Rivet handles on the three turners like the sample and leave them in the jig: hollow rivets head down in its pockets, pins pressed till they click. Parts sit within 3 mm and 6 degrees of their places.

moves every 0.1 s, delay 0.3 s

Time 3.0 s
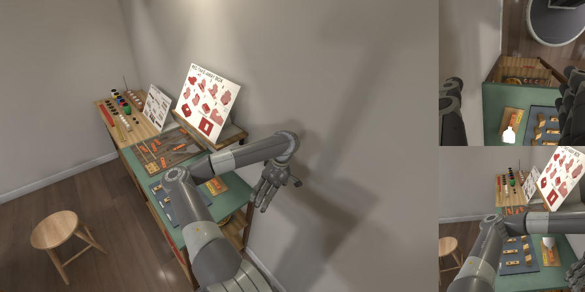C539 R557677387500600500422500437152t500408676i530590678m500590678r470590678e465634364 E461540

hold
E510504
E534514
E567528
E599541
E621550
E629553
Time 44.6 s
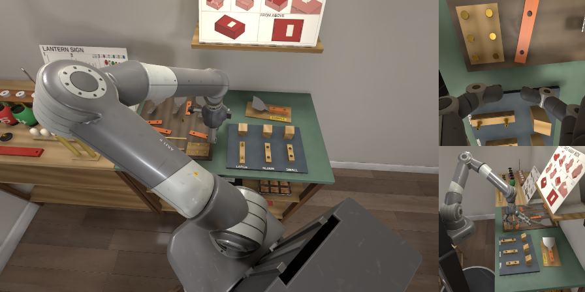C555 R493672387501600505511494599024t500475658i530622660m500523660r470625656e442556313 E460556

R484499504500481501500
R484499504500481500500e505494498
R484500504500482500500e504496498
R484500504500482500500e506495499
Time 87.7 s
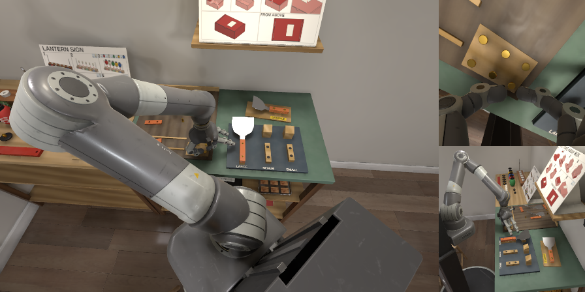C555 R484686371501600500590499544013t500481658i530624657m500517660r470625657e440556306 E460556

hold
Rt500504500m500496500
Rt500505500m500495500
Rt500505500m500495500
Rt500504500m500495500
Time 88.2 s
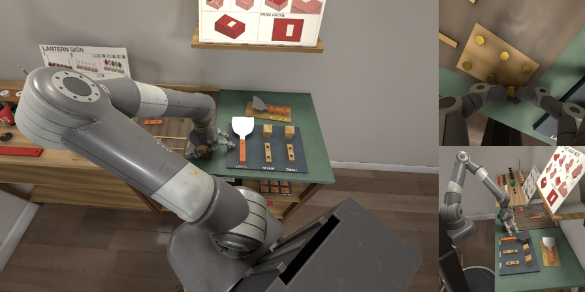C555 R484687371501600500590499544012t500481658i530624657m500516660r470625657e440556308 E460556

Rt500500499i500499501m500498498r500499501
Ri500495505m500497498r500494505
Ri500493506r500493506
Rt500502499i500493506m500497499r500492506
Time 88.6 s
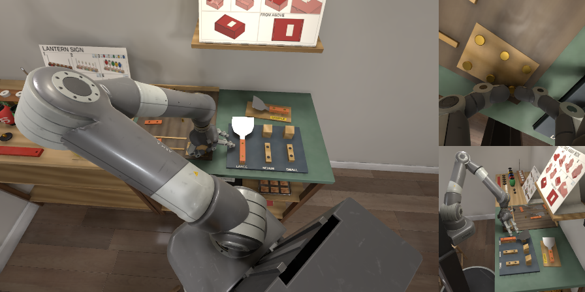C555 R484687371501600500590499544006t500484659i530624657m500514661r470625657e440556307 E460556

Rr500492506
Ri500495503r500493505
hold
R500499500i500496503
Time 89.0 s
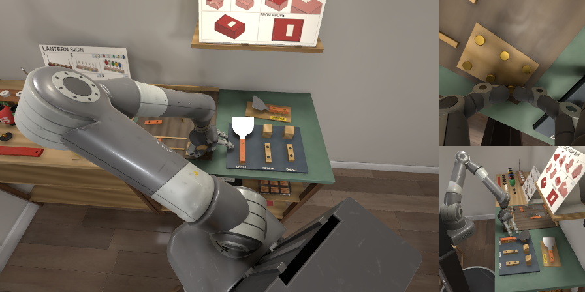C555 R484687371501600500590499544005t500484658i530618663m500512660r470617663e440556307 E460556

R500494500i500497502
R500486500
R500476500500503500500
R502469500500507500500
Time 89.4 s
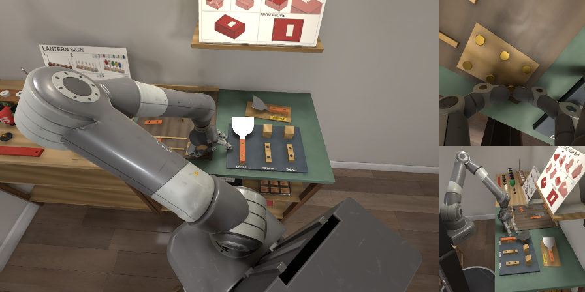C555 R484687371501600500590499544004t500484658i530613666m500512660r470612667e440556307 E460556

R512466497500512500500
R524468494500514500500
R536480492499514500500e507493502
R545492490499512500500
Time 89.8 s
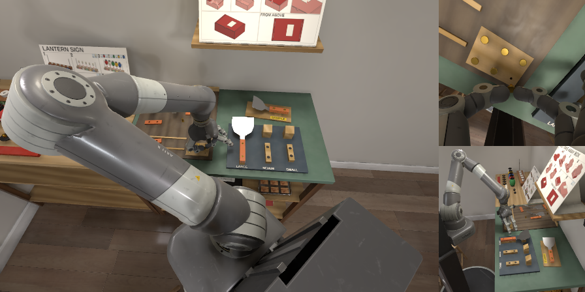C555 R485675371501600501593499537004t500484658i530611668m500512660r470611667e443550299 E460556

R548499489499512500500
R549500489500512500500
R547501489500511499500
R544504490500510499500
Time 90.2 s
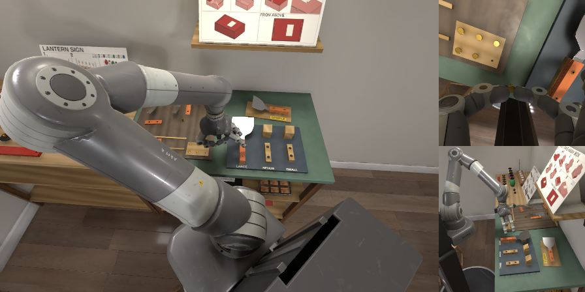C555 R502668367500600500598500517004t500484658i530611668m500512660r470611667e449547304 E460556

R533511492500510499500
R520517495500510499500
R508517498500506499500
R502512499
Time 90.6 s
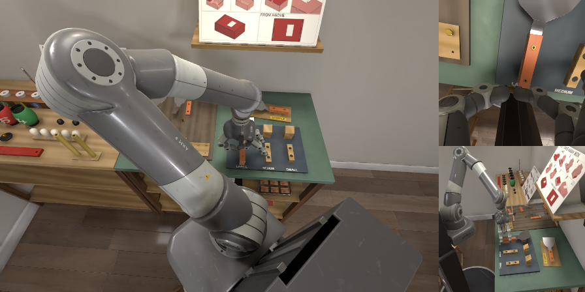C555 R522670362500600500600500498004t500485658i530611667m500512660r470611667e455545316 E460556

R500506499
hold
hold
hold
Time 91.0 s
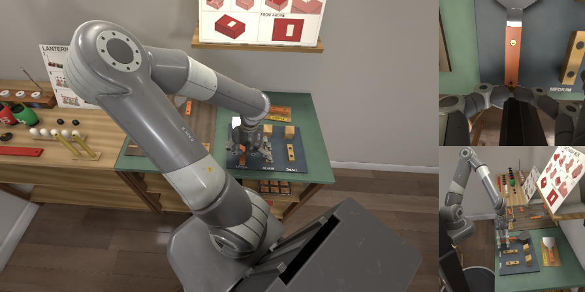C555 R525676361500600500600500493004t500485658i530611667m500512660r470611667e456547321 E460556

R500501501
R500502501
R500503500
R500503500
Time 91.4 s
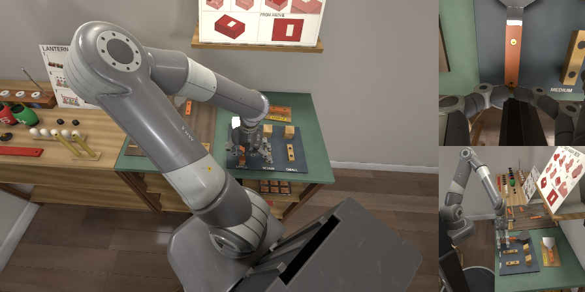C555 R525676361500600500600500493004t500485658i530611667m500512660r470611667e456548321 E460556

R500503500
R500503500
hold
hold
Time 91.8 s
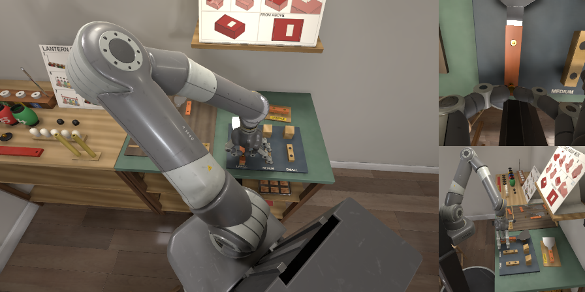C555 R525677361501600500600500493004t500485658i530611667m500512660r470611667e456548322 E460556

R500503500i500499501r500499501
R500505500t500503499i500497502m500495498r500496503
R500505500i500495503r500495503
R500506500i500496502
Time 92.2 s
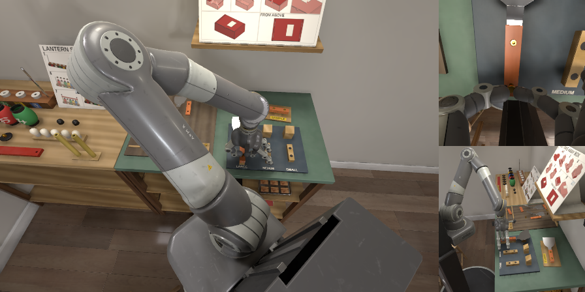C555 R525678361501600500600500493004t500485657i530610668m500512660r470611668e456548323 E460556

Ri500499501r500499500
Rt500502500i500501500m500496499
R500502500t500501500m500499500r500501500
R500501500t500499500m500501500
